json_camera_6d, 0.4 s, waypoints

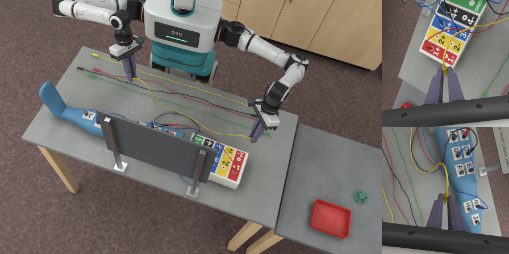R -249 -211 1448, 5 73 69, -65 54 -53, 11. L 257 46 1416, -23 68 70, -27 -73 62, 11. Base. Camera 1449, 8 -48 -87
{"right": {"position": [-0.249, -0.211, 1.448], "rotation": [0.757, 0.424, -0.498, -0.652, 0.542, -0.530], "gripper": 0.011}, "left": {"position": [0.257, 0.046, 1.416], "rotation": [-0.936, 0.045, -0.349, -0.268, -0.734, 0.624], "gripper": 0.011}, "base": [0.000, 0.000, 0.000]}

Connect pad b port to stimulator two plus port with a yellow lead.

{"right": {"position": [-0.162, -0.141, 1.410], "rotation": [0.618, 0.275, -0.737, -0.756, 0.467, -0.459], "gripper": 0.000}, "left": {"position": [0.200, 0.085, 1.414], "rotation": [-0.774, 0.015, -0.633, -0.459, -0.703, 0.544], "gripper": 0.000}, "base": [0.000, 0.000, 0.000]}
